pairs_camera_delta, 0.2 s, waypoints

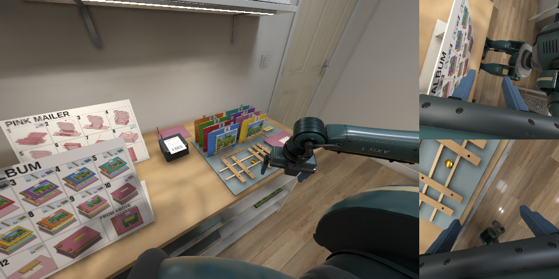R 249 122 486, 8 65 75, 96 16 -23, 110. L -423 36 225, 64 67 39, 45 9 -89, 50. Base. Camera 512, 0 -80 -61

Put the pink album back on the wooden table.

R: position x=-4 y=+33 z=+38 rotation rx=+1.5 ry=+3.2 rz=+2.4 | L: position x=+0 y=+0 z=+0 | base forward=+0 left=+0 turn_left=+0.0
